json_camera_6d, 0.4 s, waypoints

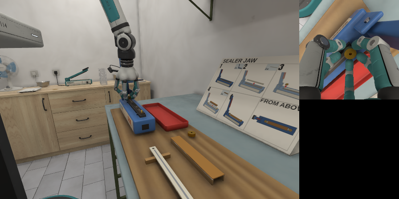R -109 -21 730, -3 90 44, 98 -6 20, 32, tips 0 -24 146, 21 -7 146, 14 19 145, -14 21 147, -23 -10 147. Camera 266, -4 -97 -25
{"arm": {"position": [-0.109, -0.021, 0.730], "rotation": [-0.207, -0.434, 0.877, 0.978, -0.061, 0.201], "gripper": 0.032, "thumb": [0.000, -0.024, 0.146], "index": [0.021, -0.007, 0.146], "middle": [0.014, 0.019, 0.145], "ring": [-0.014, 0.021, 0.147], "little": [-0.023, -0.010, 0.147]}}

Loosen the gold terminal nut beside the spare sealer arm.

{"arm": {"position": [-0.109, -0.016, 0.732], "rotation": [0.043, -0.382, 0.923, 0.999, 0.027, -0.035], "gripper": 0.027, "thumb": [0.000, -0.021, 0.146], "index": [0.019, -0.006, 0.146], "middle": [0.012, 0.017, 0.146], "ring": [-0.012, 0.016, 0.147], "little": [-0.020, -0.006, 0.147]}}
